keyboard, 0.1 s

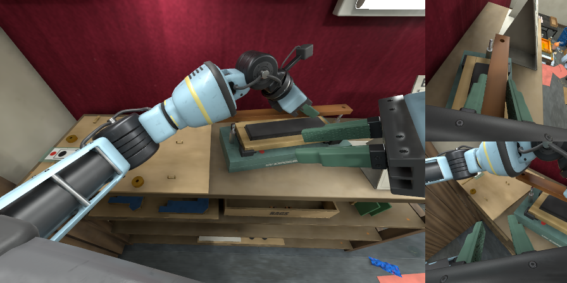R 139 170 152, -69 58 43, 53 1 85, 36. L 264 257 360, 83 55 8, 10 0 -100, 29. Base. Camera 427, 0 73 68, 100 0 0

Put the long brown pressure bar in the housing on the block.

L> d10 f1 s2 q1 x8
